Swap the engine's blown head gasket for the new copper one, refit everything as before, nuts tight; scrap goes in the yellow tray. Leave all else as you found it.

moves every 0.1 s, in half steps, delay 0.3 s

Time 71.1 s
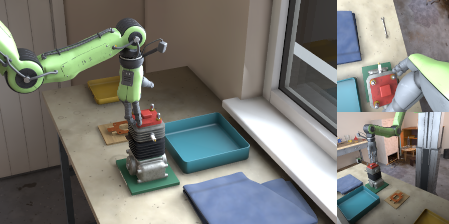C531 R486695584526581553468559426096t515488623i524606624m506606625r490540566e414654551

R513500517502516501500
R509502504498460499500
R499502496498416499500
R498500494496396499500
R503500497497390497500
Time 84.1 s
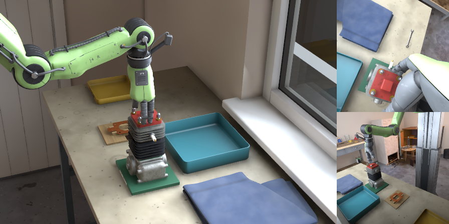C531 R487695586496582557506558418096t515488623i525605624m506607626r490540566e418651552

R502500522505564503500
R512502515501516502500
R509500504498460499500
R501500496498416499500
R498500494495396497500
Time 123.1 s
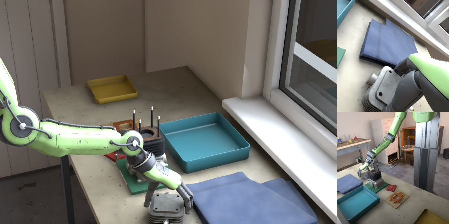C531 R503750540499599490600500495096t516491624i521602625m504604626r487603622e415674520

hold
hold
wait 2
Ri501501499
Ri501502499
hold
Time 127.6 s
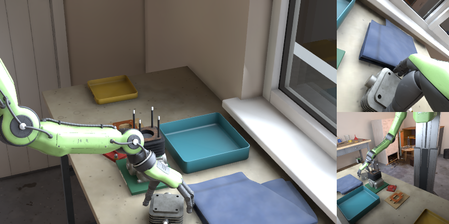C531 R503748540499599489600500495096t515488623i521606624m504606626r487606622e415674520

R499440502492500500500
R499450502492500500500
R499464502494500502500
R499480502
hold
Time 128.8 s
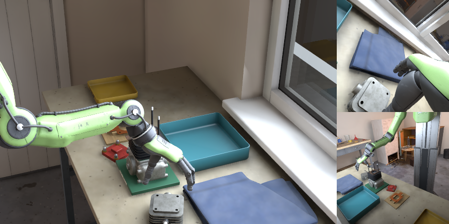C531 R503730541499598481600500495096t515488623i521606624m504606626r487606622e415672514

Ri498499500m502483469r502475454
Rr501496474
Rm500498493
Rr500500496
hold
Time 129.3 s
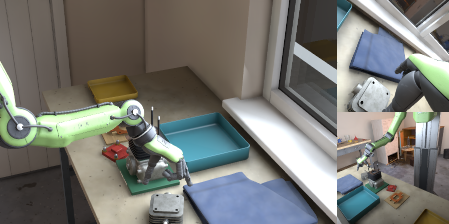C531 R503730541499598481600500495072t515488623i516606624m506545581r489540576e415672514

hold
hold
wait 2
R486496510494484500500t500505501i500489501
R468492521488468501500t500511501i500483501
R448484530480450501500t500512501i500484501
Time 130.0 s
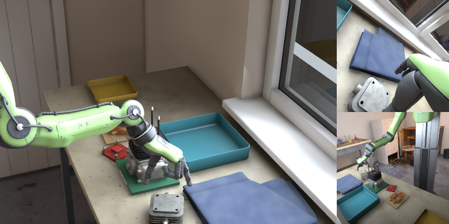C531 R503730541499598481600500495071t515488623i515605624m506543574r490540566e415672514

R433478537473434499500t500513500i500487500
R420472542468424496500t500512500i500493500
R414468544465420495500t500504500i500496500
R416466541463418493500t500514500i501485499m500500498r500501498
R423466537460418490500t500501500i500499500m501500500r500500499
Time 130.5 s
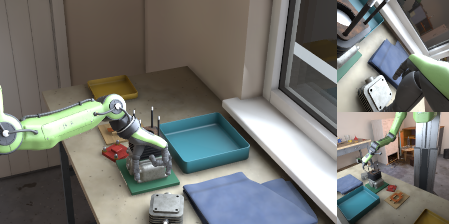C531 R494727546508594468596502529048t516501624i515586625m506543574r490540566e407673510

R436470530457420487500t500513499i500490499m500500499r500500499
R445474525455422485500t500499500i499507501m500500501r500500501
R456478522452426484500
R466480520449426481500
R476484519449428479500
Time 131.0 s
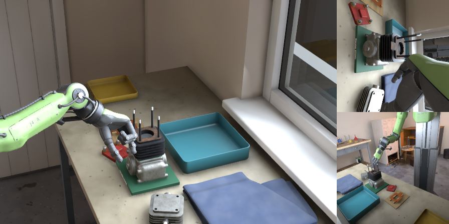C531 R474716555550575456547519586028t515516624i516574625m506543573r490540565e391674503

R482488519448430477500
R487490520446430475500
R487490522445430471500
R488490524447432471500
R486490526446432469500
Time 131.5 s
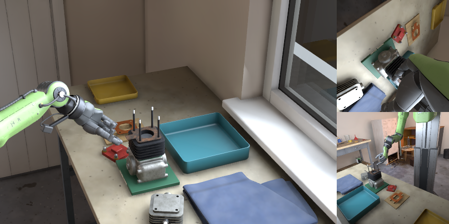C531 R468710561586543474496557582035t515512625i515581626m506543574r490540566e380675503

R485488529446432467500
R481488530446434467500
R481488530450440468500
R483490527457448470500
R485492521465460476500
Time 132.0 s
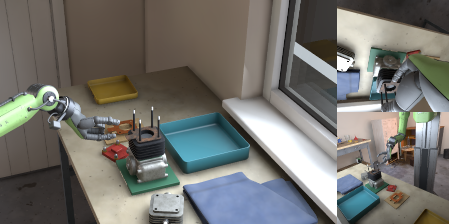C531 R465707568598516514479589540035t515512625i515581626m506543574r490540566e372676505

R490494515475472484500
R494498508487484491500
hold
R500500500
hold
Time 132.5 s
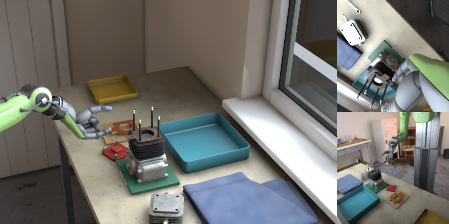C531 R461704576586506550494600499035t515512625i515581626m506543574r490540566e366676507

R502502501500500500500t500505500i500496500
R505516503501498498500t500513500i500488500
R510534506505498495500
R514554507506496490500t500504500i500497500
R518568506507496488500t500509498i501489497m500500499r500500499
R520574507508498490500t500502500i500495500m500501500r500499500
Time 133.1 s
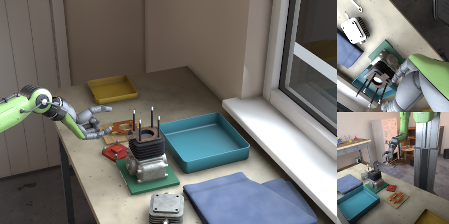C531 R461705577585505552496600497028t515517625i515577626m506543574r490540566e366676507

R523568508506500492500t500507498i501491498r500500499
R530544513t501518495i502482494m500500497r500500497
R535518513499502498500t500502500i500497500m500500501r500501500
R533504514t501506499i501494499m500500499r500500499
R525500510498502501500t499489503i498512504m500500502r500500502
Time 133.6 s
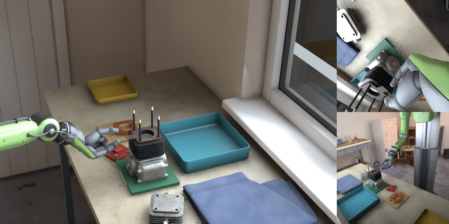C531 R466721579584494554505600504012t515528624i516565625m506544574r490540566e367679513

R514498507
hold
Ri499506501
Ri499506500
Rt500506500i500497500
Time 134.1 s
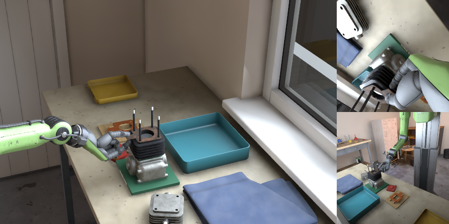C531 R473724581584493553506600503005t516532623i516560624m506544574r490540565e373681518

hold
R501496502i500497501
R502494501t500505500i501495500
R502494501t500504500i501495500
R502494501502500499500t500504500i501493500
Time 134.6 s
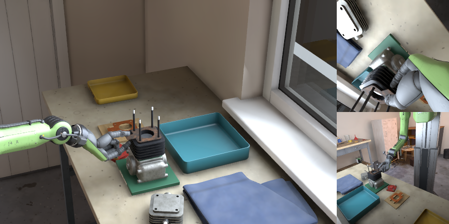C531 R473724581584493553506600503007t515531624i515563625m506544574r490540566e373681518

Rt500504500i501494500
Rt500504500i501494500
Rt500504500i501495499
Rt500505500i500497499
Rt501511496i502486495m500500499r500500499
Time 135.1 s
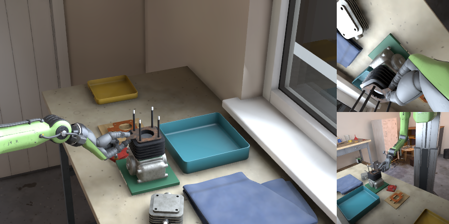C531 R473723581585493553506600504000t515537624i516557626m506544574r490540566e373681517

Rt503524489i505474488m500500497r500500497
Rt504532481i507465479
Rt503525487i505473486m500500497r500500497
Rt502517492i504481491m500500497r500500497
Rt502514495i502485494m500500497
